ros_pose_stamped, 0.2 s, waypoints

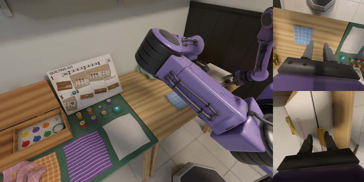R 416 -440 86, 72 -3 -70, -70 2 -72, 42. L 438 39 255, 0 0 -100, 0 100 0, 34. Base. Camera 84 541 717, 64 -38 -67, -53 -85 -2
right_pose: {position: {x: 0.4157, y: -0.4405, z: 0.0864}, orientation: {x: -0.640, y: 0.662, z: -0.281, w: 0.270}}
right_gripper: {position: 0.0418}
left_pose: {position: {x: 0.4378, y: 0.0390, z: 0.2553}, orientation: {x: 0.001, y: -1.000, z: 0.002, w: 0.000}}
left_gripper: {position: 0.0339}
base: {forward: 0.0000, left: 0.0000, turn_left: 0.000}

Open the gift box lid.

right_pose: {position: {x: 0.4172, y: -0.4404, z: 0.0952}, orientation: {x: -0.640, y: 0.662, z: -0.281, w: 0.271}}
right_gripper: {position: 0.0422}
left_pose: {position: {x: 0.4379, y: 0.0394, z: 0.2553}, orientation: {x: 0.001, y: -1.000, z: 0.002, w: 0.000}}
